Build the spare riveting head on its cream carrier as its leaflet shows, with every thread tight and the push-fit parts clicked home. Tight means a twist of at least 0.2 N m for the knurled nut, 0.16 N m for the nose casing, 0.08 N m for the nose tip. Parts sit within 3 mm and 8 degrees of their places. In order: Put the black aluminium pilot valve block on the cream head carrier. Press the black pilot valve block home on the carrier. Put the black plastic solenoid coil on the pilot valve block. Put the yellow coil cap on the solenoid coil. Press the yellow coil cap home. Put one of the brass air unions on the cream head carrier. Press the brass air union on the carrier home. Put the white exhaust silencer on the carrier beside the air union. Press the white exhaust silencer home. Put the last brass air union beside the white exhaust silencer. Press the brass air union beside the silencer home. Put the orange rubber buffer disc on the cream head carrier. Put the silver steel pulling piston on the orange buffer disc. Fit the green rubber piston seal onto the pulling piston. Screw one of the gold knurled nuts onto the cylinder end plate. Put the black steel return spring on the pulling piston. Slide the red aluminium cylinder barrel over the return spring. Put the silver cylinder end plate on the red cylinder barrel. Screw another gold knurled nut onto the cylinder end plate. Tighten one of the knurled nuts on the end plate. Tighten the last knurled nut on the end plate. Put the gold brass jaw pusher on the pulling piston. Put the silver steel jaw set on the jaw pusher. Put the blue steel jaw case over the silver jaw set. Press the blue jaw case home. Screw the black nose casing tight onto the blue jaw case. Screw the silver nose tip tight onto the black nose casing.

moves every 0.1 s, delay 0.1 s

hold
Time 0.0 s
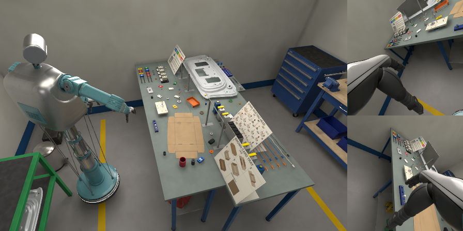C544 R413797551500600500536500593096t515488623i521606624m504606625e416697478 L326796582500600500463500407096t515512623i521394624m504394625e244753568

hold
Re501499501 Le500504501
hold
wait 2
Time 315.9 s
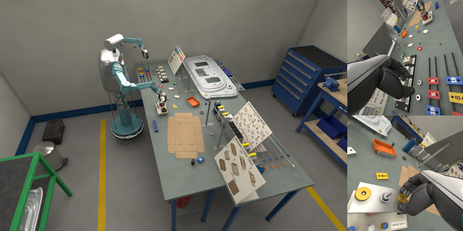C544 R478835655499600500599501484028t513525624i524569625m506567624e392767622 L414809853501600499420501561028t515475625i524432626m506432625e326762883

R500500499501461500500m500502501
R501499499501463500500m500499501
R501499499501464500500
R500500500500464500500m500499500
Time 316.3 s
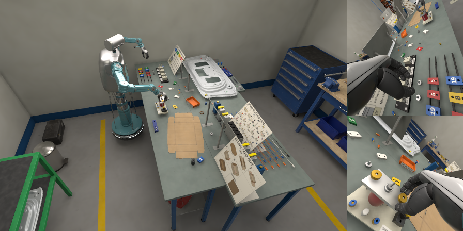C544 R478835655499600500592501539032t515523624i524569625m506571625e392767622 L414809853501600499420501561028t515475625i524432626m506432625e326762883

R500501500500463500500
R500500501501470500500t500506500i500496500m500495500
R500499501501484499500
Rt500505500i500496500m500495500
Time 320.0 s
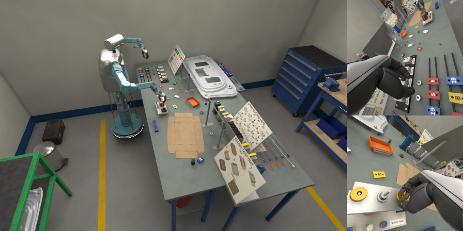C544 R478835653500600499594500466013t509533623i523563625m506558623e395768623 L414809853501600499420501561028t515475625i524432626m506432625e326762883

Rt501499500i500501500m500501500
Rt502499500i500502500m500501500
Rt503499500i500503500m500502500
Rt504495500i500506500m500506500
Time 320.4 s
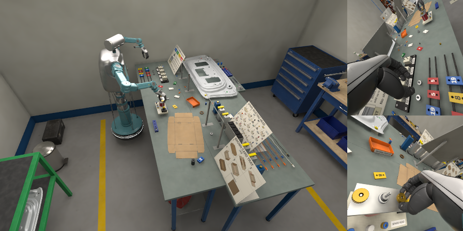C544 R478835654500600499594500466019t509529623i523566625m506561624e395768623 L414809853501600499420501561028t515475625i524432626m506432625e326762883

Rt505494500i500504500m501509500
R500500501500496501500t505494501m501510501
R500501500500481501500t503497501m501505501
R499501500501464501500t501500501m500501501
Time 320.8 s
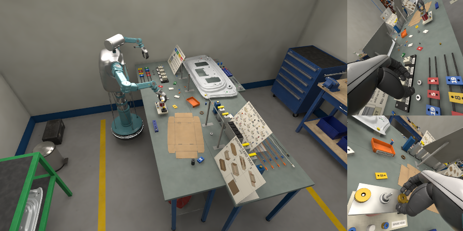C544 R478835655499600499597501477032t514523624i523570625m507571625e394768623 L414809853501600499420501561028t515475625i524432626m506432625e326762883

R499500499501458500500
R500500499501460499500
R501500499500464499500t501500500
R501500499500465500500
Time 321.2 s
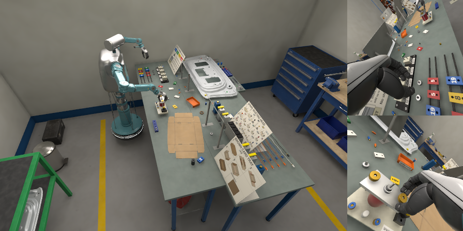C544 R478835655499600500594501533031t515524625i523570625m506570625e391766621 L414809853501600499420501561028t515475625i524432626m506432625e326762883

R500500500500464500500
R500500500501463500500t500502500
R500499501501472500500t500506500i500496500m500495500
R500499501501486500500
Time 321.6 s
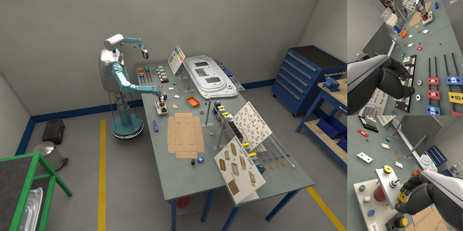C544 R478835655499600500569501572028t515526625i523569625m506569625e396769624 L414809853501600499420501561028t515475625i524432626m506432625e326762883

R500500500500496500500t500506500i500495500m500495500
Rt500500499i500495500m500495500
Ri500495500m500495500
Rt500509498i500498499m500498499
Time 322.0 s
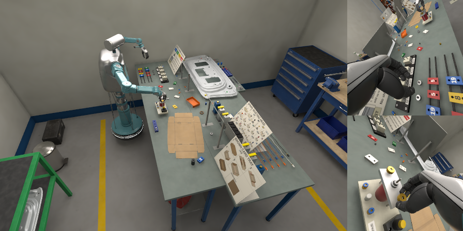C544 R478835655499600500566500575021t515527624i524563625m506563626e396769624 L414809853501600499420501561028t515475625i524432626m506432625e326762883

Rt501521495i499495498m500494497
Rt503531489i498490496m499490495
Rt502527490m499489495
Rt502528489i498488496m499487494
